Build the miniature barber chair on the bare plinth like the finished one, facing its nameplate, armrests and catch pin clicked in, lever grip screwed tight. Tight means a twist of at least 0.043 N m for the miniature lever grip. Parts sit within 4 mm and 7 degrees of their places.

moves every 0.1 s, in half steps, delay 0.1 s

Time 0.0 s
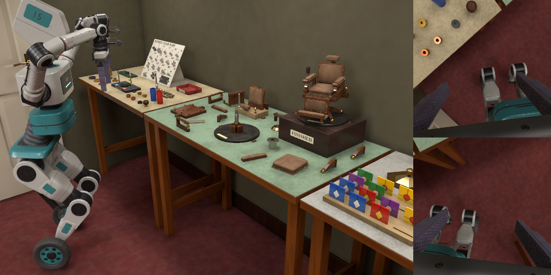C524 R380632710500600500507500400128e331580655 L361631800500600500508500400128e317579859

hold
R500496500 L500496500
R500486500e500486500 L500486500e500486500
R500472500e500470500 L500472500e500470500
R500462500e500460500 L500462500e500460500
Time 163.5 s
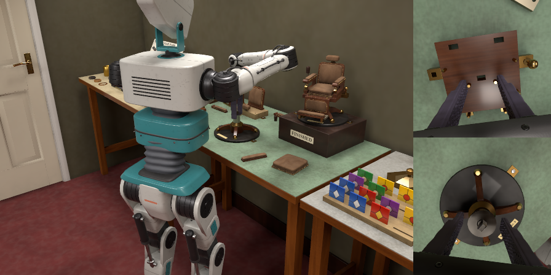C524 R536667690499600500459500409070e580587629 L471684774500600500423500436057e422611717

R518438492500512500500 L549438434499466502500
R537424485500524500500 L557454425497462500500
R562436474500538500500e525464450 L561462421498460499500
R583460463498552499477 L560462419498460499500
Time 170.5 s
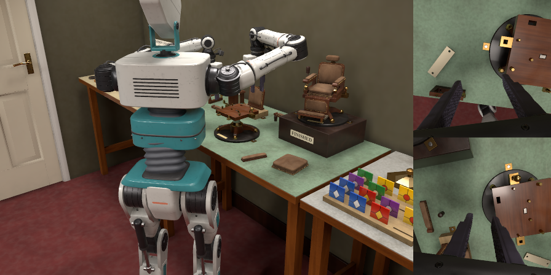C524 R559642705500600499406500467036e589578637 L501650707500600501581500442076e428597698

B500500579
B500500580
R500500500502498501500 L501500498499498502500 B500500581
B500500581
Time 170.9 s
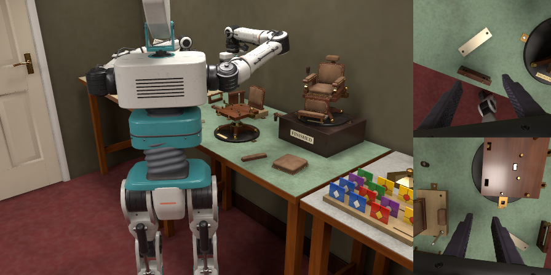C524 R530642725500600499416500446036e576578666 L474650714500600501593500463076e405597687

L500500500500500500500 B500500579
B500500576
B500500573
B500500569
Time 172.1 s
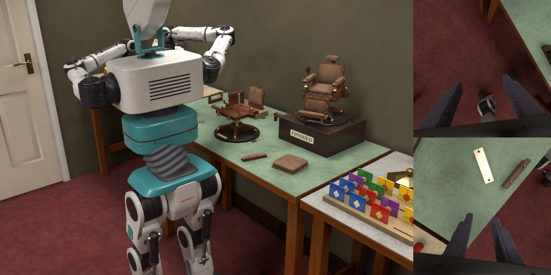C524 R454642743500600499458499409036e524579717 L412650704500600500598500518076e368597645

R503500500 L503500500 B502500503
B511500500
B524500500
R496502505500500500500 L496502505 B537500500
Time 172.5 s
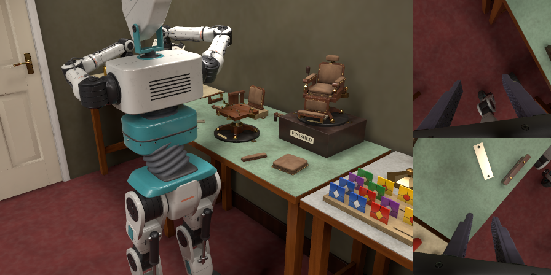C524 R451642744500600500459500409036e522579719 L410650704499600500598501520076e367597644

B548500500
B555500500
B560500500
B562500500
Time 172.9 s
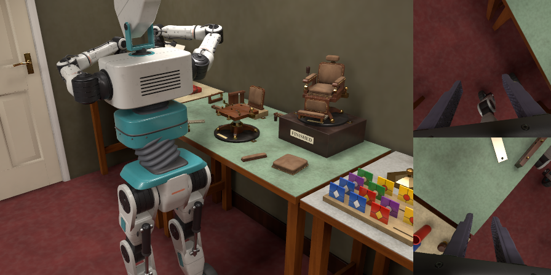C524 R439642760500600500459500409036e510579735 L398650720499600500598501520076e355597660

B560500500
B556500500
B549500500
B539500499
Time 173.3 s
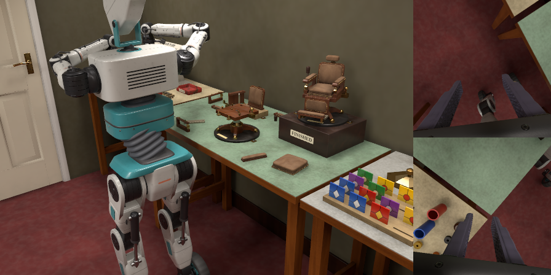C524 R424642782500600500459500409036e495579757 L383650742500600500598500520076e340597682

B527500500
B514500500
B503500498
B499500491
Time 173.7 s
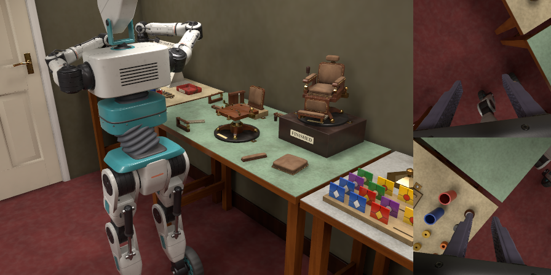C524 R416642792500600499459499409036e487579767 L375650753500600499598500520076e332597693

B499500481
B500500470
R502502501 B501500461
R503500500 L503500500500502500500 B501500452
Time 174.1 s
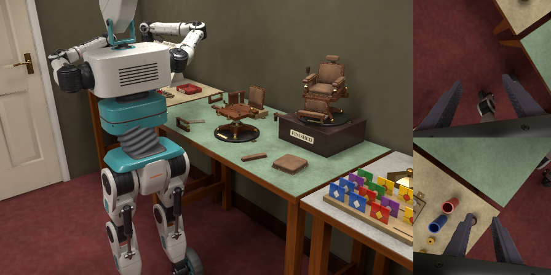C524 R424642792500600500454500411036e494579763 L381650755500600500599500515076e335597697

B500500445
B500500438
R503500500 B500500432
L502500501 B500500427
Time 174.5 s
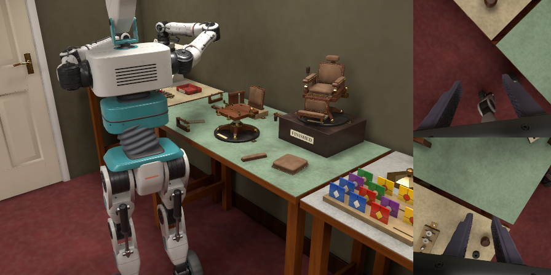C524 R448642790500600500440500420036e512579751 L399650760500600500600500497076e344597712

B500500424
B500500421
B500500420
B500500421
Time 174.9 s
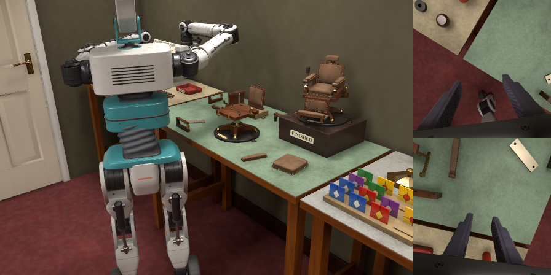C524 R480642781500600500423500436036e533579728 L426650764500600500597500474076e361597729

B500500424
B500500427
B500500431
B500500436
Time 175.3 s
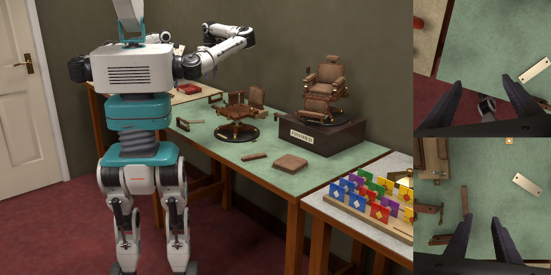C524 R510642765499600500410500455036e548579700 L453650761499600500588500452076e382597742

B500500442
B500500450
B500500459
R499500502 L497500500 B500500468
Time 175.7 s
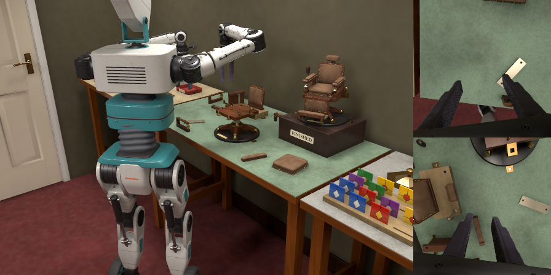C524 R529642748499600500404499472036e556579678 L472650754499600500578501437076e399597748

B500500478
R497500503 B500500488
L499500502
hold
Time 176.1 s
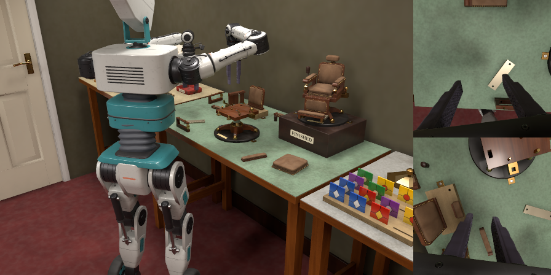C524 R536642740499600500402500479036e557579668 L480650750500600500573501432076e406597750

hold
hold
hold
R521508494
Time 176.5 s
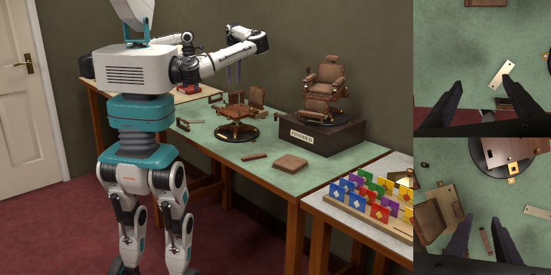C524 R536642741500600500402500479036e557579669 L479650750500600500573500432076e406597750

R545518491
R568528485
R582536482
R588544481
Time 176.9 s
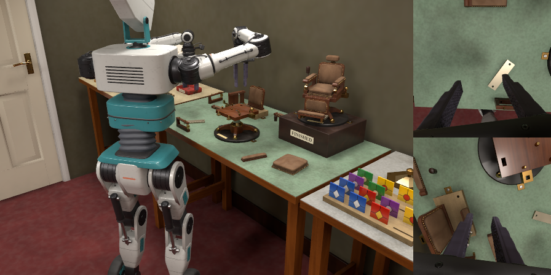C524 R547647738499600500402499479036e559581665 L479650750500600500573500432076e406597750

R585548481
R582552482
R581554483
R578558483e505516488
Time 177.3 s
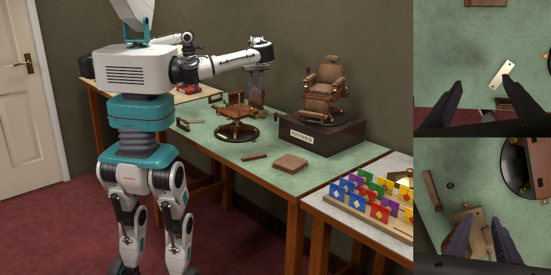C524 R565658734499600500402499479036e562587659 L479650750500600500573500432076e406597750

R575562483
R571566485
R568566485
R556552488
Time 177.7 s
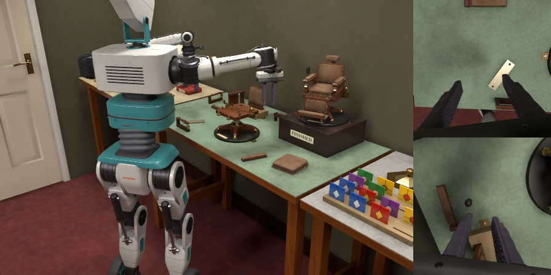C524 R582672730499600500402499479036e563592658 L479650750500600500573500432076e406597750

R539536492
R521518497
hold
hold
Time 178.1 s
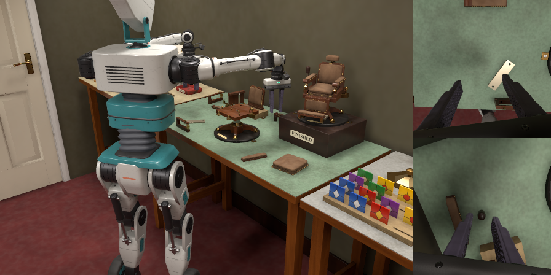C524 R589678728499600500402499479036e563596660 L479650750500600500573500432076e406597750

hold
R500510500
R500524500
R500532500
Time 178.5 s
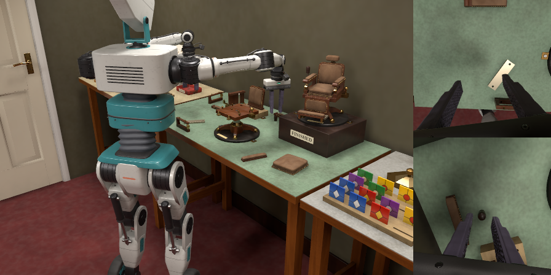C524 R589680728500600500402500479036e563596660 L479650750500600500573500432076e406597750

R500534500501500498500
R500530500
R500522500
R500514500
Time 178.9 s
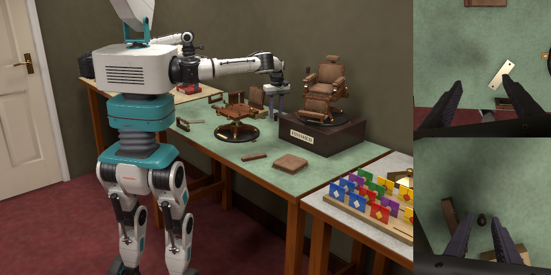C524 R589687728500600500402500479036e562598661 L479650750500600500573500432076e406597750

R500508500
hold
hold
R499500502500500500464
hold
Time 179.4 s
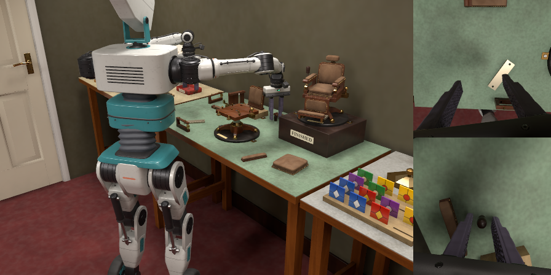C524 R589688728500600500402500479036e562599661 L479650750500600500573500432076e406597750

hold
hold
hold
hold
